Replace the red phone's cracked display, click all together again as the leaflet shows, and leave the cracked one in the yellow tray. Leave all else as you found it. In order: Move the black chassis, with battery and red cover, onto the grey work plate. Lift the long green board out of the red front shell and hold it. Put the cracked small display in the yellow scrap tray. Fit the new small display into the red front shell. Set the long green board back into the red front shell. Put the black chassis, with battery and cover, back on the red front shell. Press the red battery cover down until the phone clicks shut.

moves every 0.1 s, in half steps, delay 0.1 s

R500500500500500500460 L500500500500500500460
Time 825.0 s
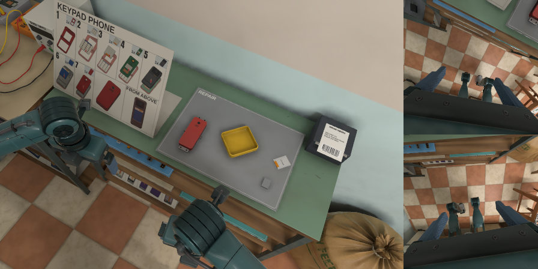C560 R504658274500600499596500471110e556614222 L439666324500600500595500470110e373623290

R488506512500500500460 L490506492500500500460
R473514535500500500460 L475518481500500500460
R454524556500500500462 L459530471500500500460
R440532570 L447540460500500500468
R435534576502500500500e436502570 L440544454
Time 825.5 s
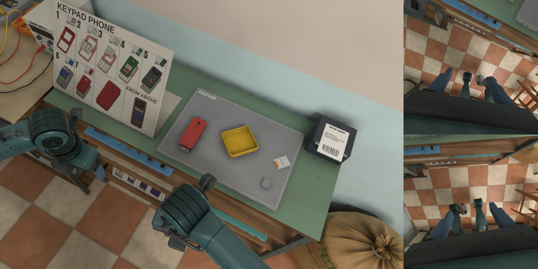C560 R497661283500600499596500471078e551614229 L433671320500600500595500470077e367625289

R435534578e430504566 L440542454
R444530568 L451534462
R458524551 L463526471
R475514533 L477516483
L490506492
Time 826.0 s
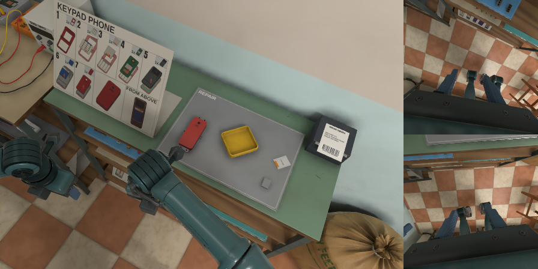C560 R483669300500600499596500471062e534616245 L420680309500600500595500470058e350631284

R500500502502500500500
hold
hold
B504501499
B513503495
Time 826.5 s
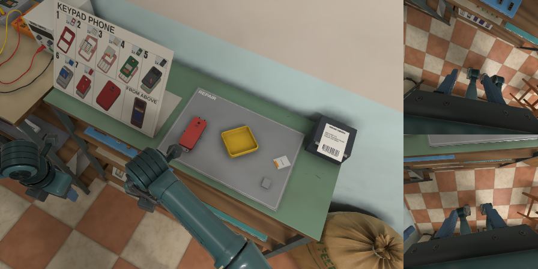C560 R482669301500600500596500471062e533617246 L419681309500600500595500470058e348631283

B525505490
R500502504 B537507485
B547509481
B555511478
B560512476
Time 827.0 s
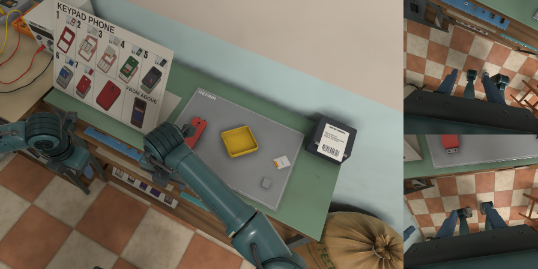C560 R491669320500600500594500465062e538617263 L429680332500600500593500464058e357631310

B562512475
B561511476
B557511477
B551510479
L500500498 B542508483
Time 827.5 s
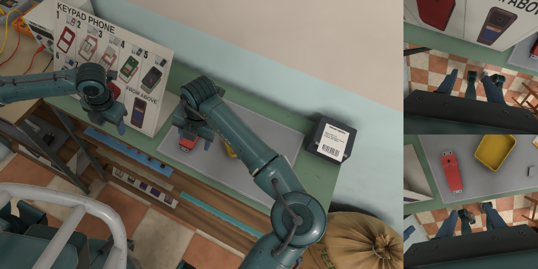C560 R507669348500600500590500457062e549617286 L446681365500600500590500456058e372631350

B532506487
B520504492
B508502497
hold
hold
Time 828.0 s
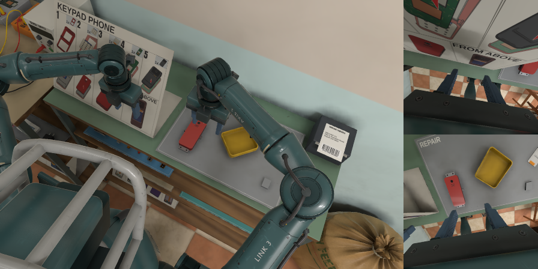C560 R512669356500600500589500454062e552617293 L451681375500600500589500454058e378631362

hold
hold
hold
hold
R493518508 L499496488500498500500
R485536517 L499492478
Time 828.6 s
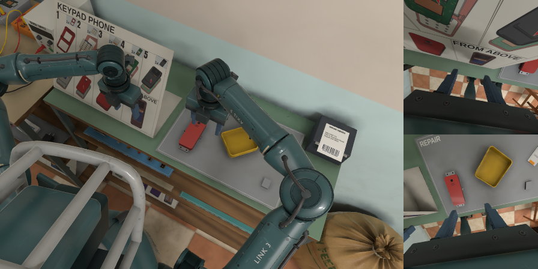C560 R512670356500600500589500454062e552617293 L451681374500600500589500454058e377631361

R477554527
R472566533 L499498496
R470570533
R474564532
R479550525
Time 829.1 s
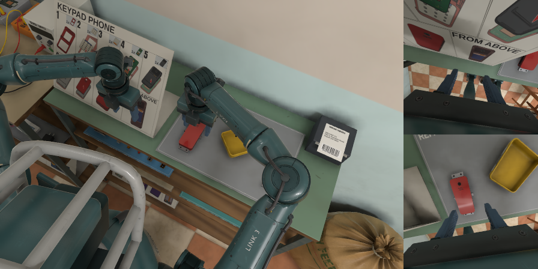C560 R505686363500600500589500454062e547624301 L451680371500600500589500454058e377631361

R485536517
R492518510502498500500
hold
R500500500500500500500
hold
hold
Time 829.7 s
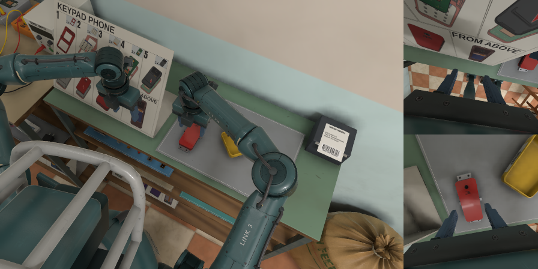C560 R502692367500600500589500455062e543629305 L451680371500600500589500454058e377631361

hold
hold
R509510514
R516524529
R516536529
R511538522
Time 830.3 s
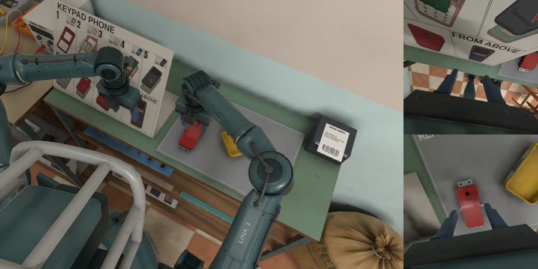C560 R505697371500600500589500455062e542633307 L451680371500600500589500454058e377631361

R507532513
R503522505e497504503
R500510500
hold
hold
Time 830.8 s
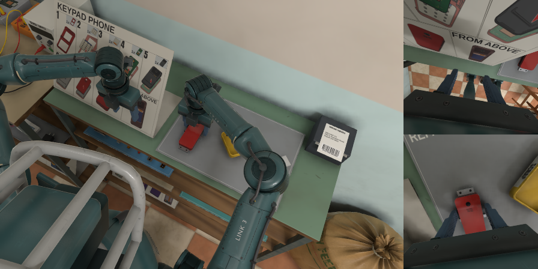C560 R506702373500600500589500455062e541635308 L451680371500600500589500454058e377631361

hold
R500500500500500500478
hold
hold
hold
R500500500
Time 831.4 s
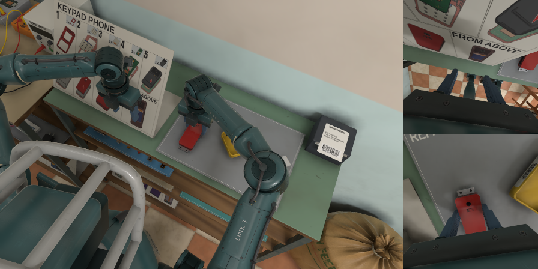C560 R505702373500600500589500455050e541635308 L451680371500600500589500454058e377631361

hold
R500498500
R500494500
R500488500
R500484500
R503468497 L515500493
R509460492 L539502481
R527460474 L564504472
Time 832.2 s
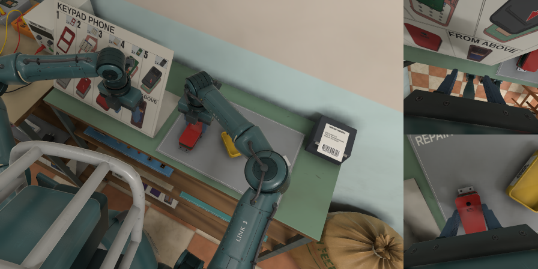C560 R506697373500600500589500455050e541633308 L453680370500600500589500454058e378630361

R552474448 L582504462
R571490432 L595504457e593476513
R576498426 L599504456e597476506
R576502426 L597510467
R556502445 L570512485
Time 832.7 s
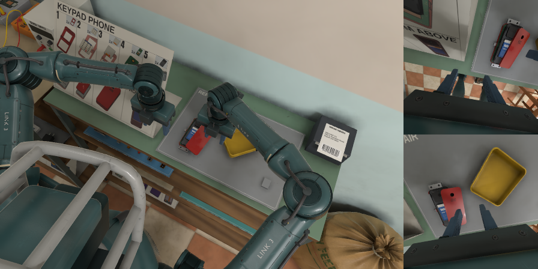C560 R524692355500600501589500455040e561628291 L480681359499600500589500454058e405625365

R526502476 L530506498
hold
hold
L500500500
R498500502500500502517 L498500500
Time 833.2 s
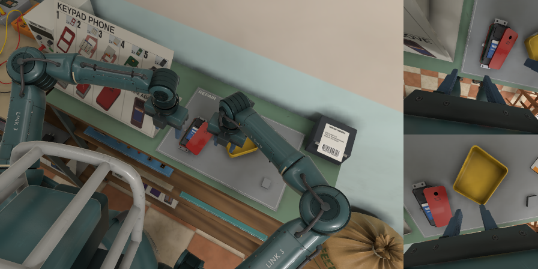C560 R527693352500600500589500455040e564628288 L484682359500600500589500454058e409626365

R486500513506502507500 L477500509
R471498529510506516500 L453498520
R456498542514510526500 L429496532
R450498552517512531500 L414496539
R455498546516512527500 L408496540e410512489
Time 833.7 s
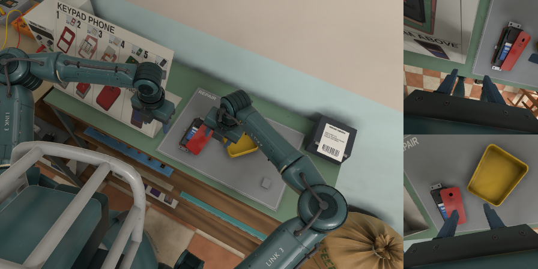C560 R520692359486599509585517451057e564631289 L472682364500600500589500454058e399627365

R466498534512508520500 L410496540e417512483
R481498518506504511500 L427498532e433512484
L448500523
L472498512
L491500504
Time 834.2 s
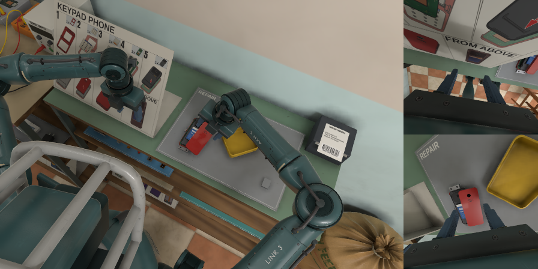C560 R514692365474595516580531448057e564635291 L453681373501600500589499454058e379631362

hold
L500500500
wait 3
R497518507502500500500
R494534511
R492538512
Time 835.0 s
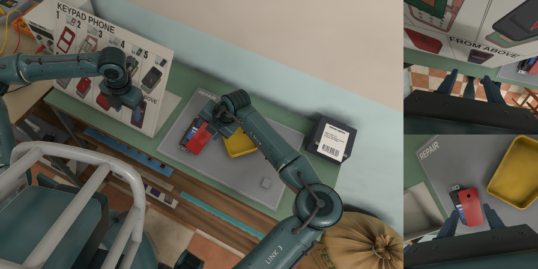C560 R514693366474595517580531448057e564635291 L452681373500600500589500454058e378631361

R493532508
R495524505
R497514503
hold
hold
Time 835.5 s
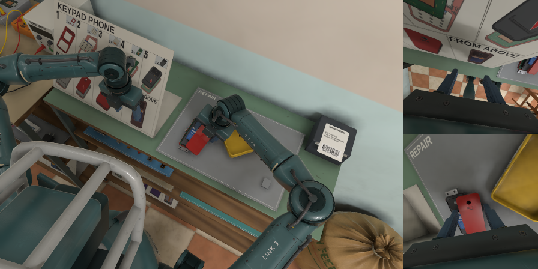C560 R512700368475595517580531448057e563639294 L452681373500600500589500454058e378631361

R498504500500500500483
hold
hold
hold
hold
R500494500
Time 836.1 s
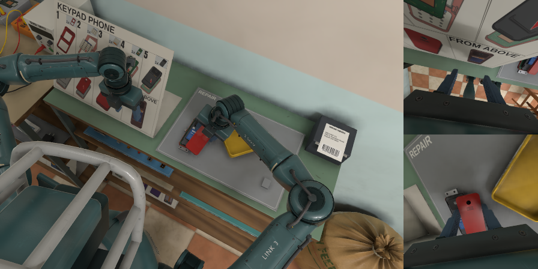C560 R512701368475595517580530448049e562639294 L452681373500600500589500454058e378631361

R500484500
R502478500494496493500
R506478501490492484500e471472518
R509484502487490478500
R509490502487490476500
